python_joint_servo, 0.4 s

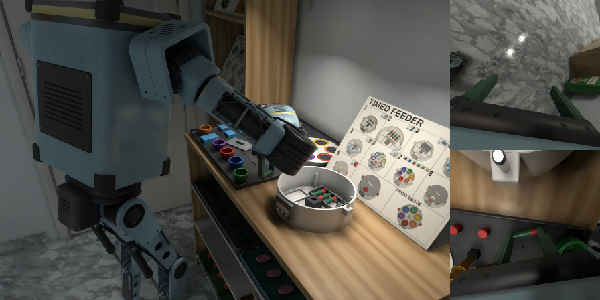R joints 23 62 -34 120 55 -88 -39, 318 -355 827, -2 -2 -100, -99 16 2, 48. L joints 30 19 -119 37 -91 45 -121, -17 321 458, -62 17 -76, -26 87 41, 110. Torso joints 494. Base. Camera -585 -829 1454, 71 52 -47, 58 -81 -1
right.servo_j([0.408, 1.076, -0.591, 2.094, 0.960, -1.543, -0.677])
right.gripper.move(0.048)
left.servo_j([0.520, 0.324, -2.076, 0.639, -1.596, 0.784, -2.117])
left.gripper.move(0.110)
torso.move(0.494)
base.move(0.000, 0.000, 0.000)

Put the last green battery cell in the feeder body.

right.servo_j([0.468, 1.131, -0.532, 2.189, 1.074, -1.643, -0.634])
right.gripper.move(0.044)
